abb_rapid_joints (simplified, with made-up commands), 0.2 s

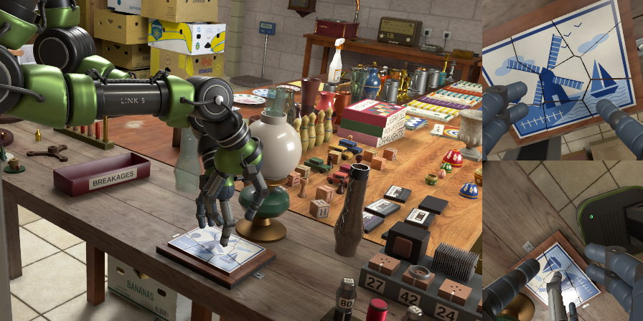R joints 1 -34 122 -10 -49 -165, 315 -241 953, 0 0 -100, -98 21 0, 45, tips 0 -32 145, 12 30 146, -12 30 147. L joints -44 3 74 36 -54 115, 354 -118 850, 1 0 -100, -7 -100 0, 68, tips 0 43 145, 12 -43 147, -12 -42 146. Torso joints 816. Base. Camera -172 -964 1380, 53 78 -34, 84 -53 9
T_ROB_R: MoveAbsJ [1.2,-33.5,121.8,-9.6,-49.3,-165.2], v10, fine, tool0;
T_ROB_R: g_MoveTo 45.1;
T_ROB_R: Set_thumb [0.0,-31.7,145.4];
T_ROB_R: Set_index [11.5,30.5,146.5];
T_ROB_R: Set_middle [-11.5,30.5,146.6];
T_ROB_L: MoveAbsJ [-44.2,3.0,74.4,36.4,-54.4,114.5], v10, fine, tool0;
T_ROB_L: g_MoveTo 68.2;
T_ROB_L: Set_thumb [0.0,42.8,145.3];
T_ROB_L: Set_index [11.5,-43.3,146.8];
T_ROB_L: Set_middle [-11.5,-41.7,146.3];
Set_torso [815.7];
Set_base [0.0,0.0,0.0];

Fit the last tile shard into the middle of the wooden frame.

T_ROB_R: MoveAbsJ [1.2,-33.6,121.9,-9.6,-49.3,-165.1], v10, fine, tool0;
T_ROB_R: g_MoveTo 45.4;
T_ROB_R: Set_thumb [0.0,-31.9,145.4];
T_ROB_R: Set_index [11.5,30.7,146.4];
T_ROB_R: Set_middle [-11.5,30.9,146.5];
T_ROB_L: MoveAbsJ [-43.0,-3.1,91.7,33.1,-64.9,121.3], v400, fine, tool0;
T_ROB_L: g_MoveTo 95.6;
T_ROB_L: Set_thumb [0.0,59.7,145.3];
T_ROB_L: Set_index [11.5,-58.4,146.8];
T_ROB_L: Set_middle [-11.5,-58.9,146.3];
Set_base [-0.1,0.0,0.0];
